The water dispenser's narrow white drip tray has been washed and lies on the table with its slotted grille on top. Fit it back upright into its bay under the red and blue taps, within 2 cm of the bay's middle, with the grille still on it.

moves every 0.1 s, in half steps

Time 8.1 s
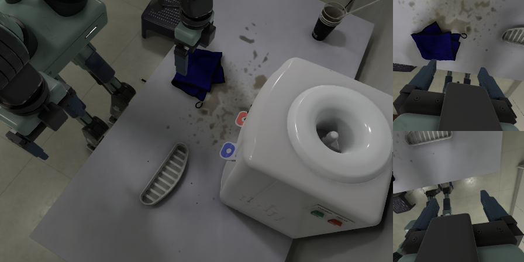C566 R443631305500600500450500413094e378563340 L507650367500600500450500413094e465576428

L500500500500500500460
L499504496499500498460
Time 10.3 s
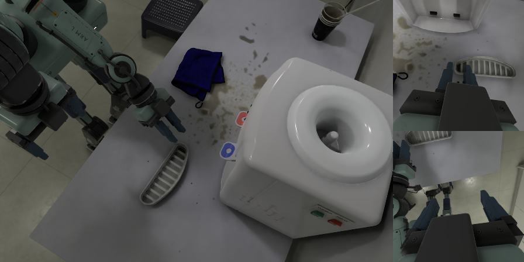C566 R443631305500600500450500413094e378563340 L500680325559568458442500419026e412596380

hold
L500500500
hold
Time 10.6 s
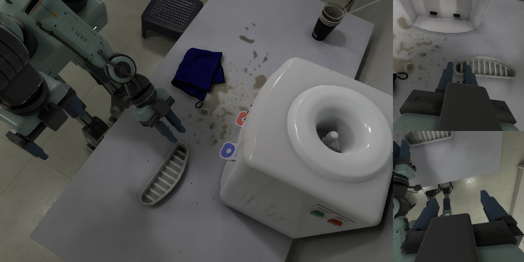C566 R443631305500600500450500413094e378563340 L500680325560568458442500419026e412597380

L503504501
L503512501
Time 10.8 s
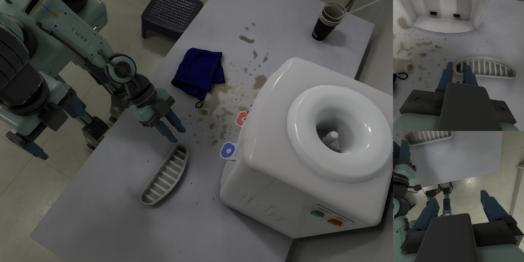C566 R443631305500600500450500413094e378563340 L500680325560568458442500419026e412597380

L504524501
L508536497500498500500
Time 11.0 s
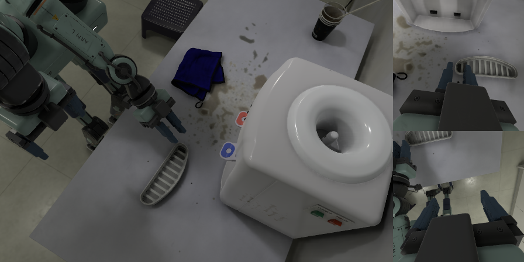C566 R443631305500600500450500413094e378563340 L501682325560568458442500418026e411598379

L513546494
L518552490e506558475
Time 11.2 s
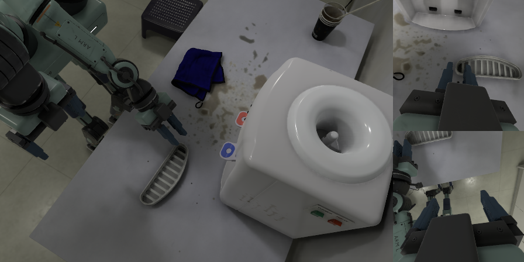C566 R443631305500600500450500413094e378563340 L502685325560568458443500418026e411601378

L522550489e511556477
L521542487e515548482
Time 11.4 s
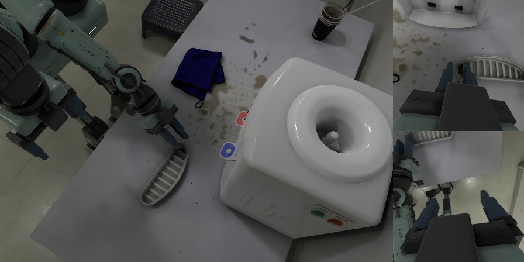C566 R443631305500600500450500413094e378563340 L503689324560568458443500418026e412606376

L520532489e517534488
L514522491e516522491
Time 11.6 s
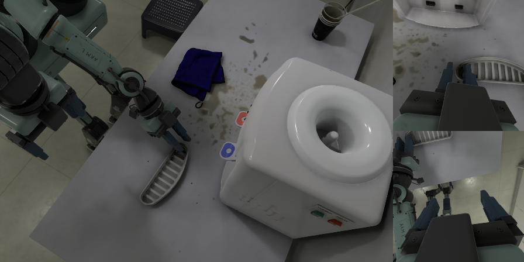C566 R443631305500600500450500413094e378563340 L505691323560568458443500418026e413609375

L511518494e513514494
Le507510496
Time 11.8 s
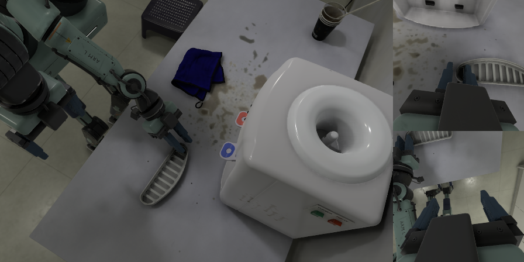C566 R443631305500600500450500413094e378563340 L505691322560568458443500418026e414610374

hold
hold
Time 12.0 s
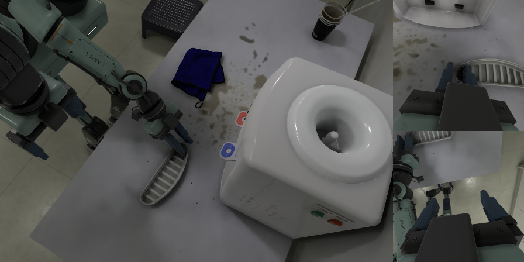C566 R443631305500600500450500413094e378563340 L506692322560568458443500418026e415610374

hold
hold
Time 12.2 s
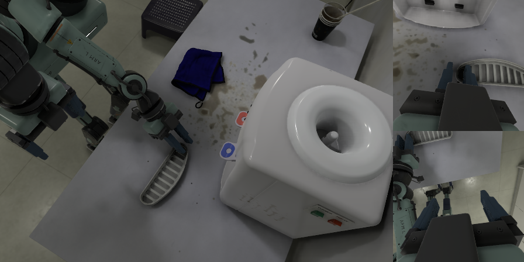C566 R443631305500600500450500413094e378563340 L506692322560568458443500418026e415610374

L500504500500500500474
hold
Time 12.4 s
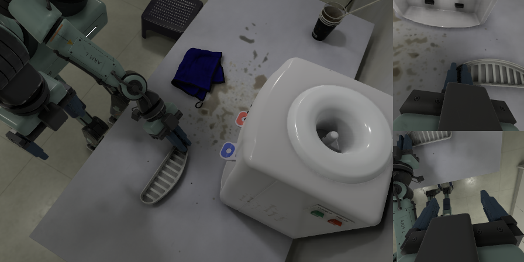C566 R443631305500600500450500413094e378563340 L506692322560568458443500418012e415610374

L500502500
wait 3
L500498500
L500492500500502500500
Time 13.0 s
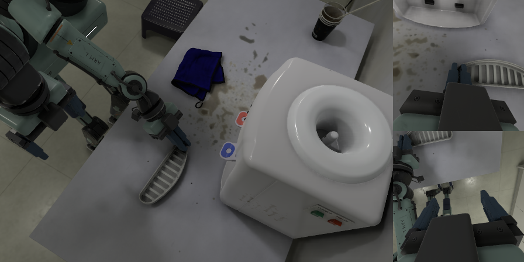C566 R443631305500600500450500413094e378563340 L506692322560568458443500418008e415611374

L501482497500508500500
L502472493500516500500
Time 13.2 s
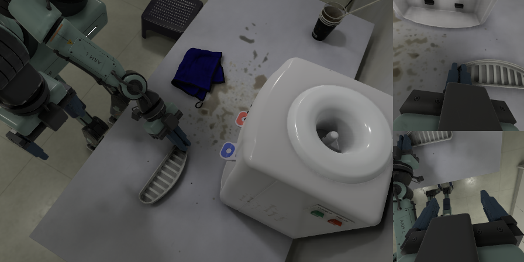C566 R443631305500600500450500413094e378563340 L506692322560568457442500419008e415610374

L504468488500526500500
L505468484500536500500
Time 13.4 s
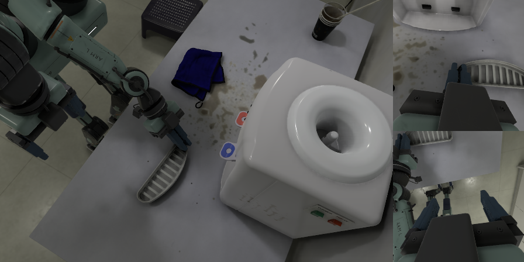C566 R443631305500600500450500413094e378563340 L506690322558568455439500421008e415609374

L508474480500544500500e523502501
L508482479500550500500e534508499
